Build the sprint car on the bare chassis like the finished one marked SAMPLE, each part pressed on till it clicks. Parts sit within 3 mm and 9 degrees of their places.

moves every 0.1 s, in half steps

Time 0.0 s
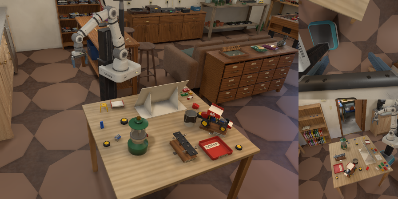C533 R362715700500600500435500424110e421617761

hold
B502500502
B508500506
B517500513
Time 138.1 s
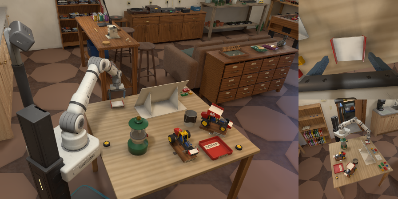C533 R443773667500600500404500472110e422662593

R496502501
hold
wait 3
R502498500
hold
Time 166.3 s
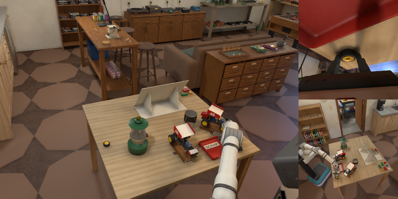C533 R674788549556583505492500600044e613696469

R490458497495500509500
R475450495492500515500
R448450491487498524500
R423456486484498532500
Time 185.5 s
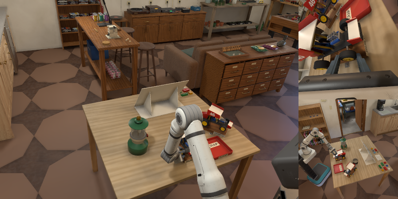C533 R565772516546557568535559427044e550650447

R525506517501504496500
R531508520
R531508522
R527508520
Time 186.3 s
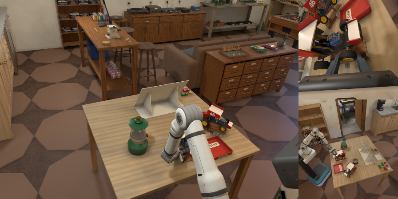C533 R566772516547557568534559427044e549650448

hold
hold
R498500500500500500511
R500500500
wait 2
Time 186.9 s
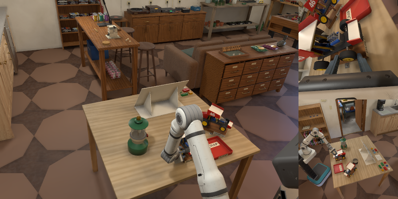C533 R566772516547557568535559427053e549650448

hold
hold
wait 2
R497494494
R490486485500500500515
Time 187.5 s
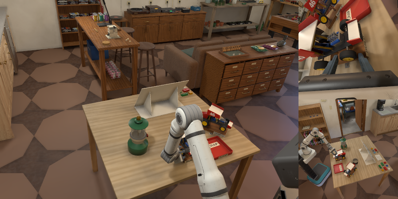C533 R565771515547557568534559427055e549650447

R480474471
R472464457
R466450446
R461438439
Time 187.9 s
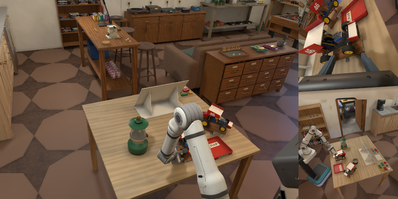C533 R559763506547556568535559427070e547643439

R459430435
R459430435
R464438442
R471448450
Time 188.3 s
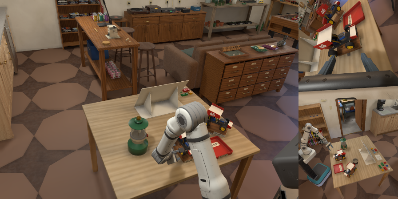C533 R551749494547556568535559427070e546632423

R479462465
R487476478
R495490491
hold
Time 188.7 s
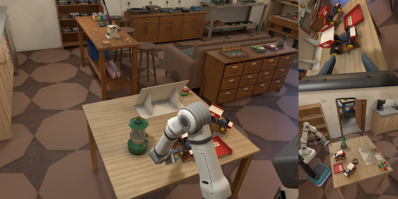C533 R549745489547556568535559427070e547628417

hold
hold
hold
hold
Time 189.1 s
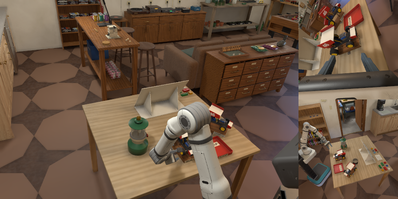C533 R549745490547556568535559427070e547628417

hold
hold
hold
hold
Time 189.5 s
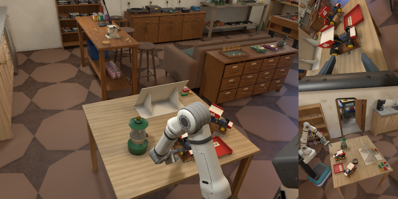C533 R549745490547556568535559427070e547628417

done
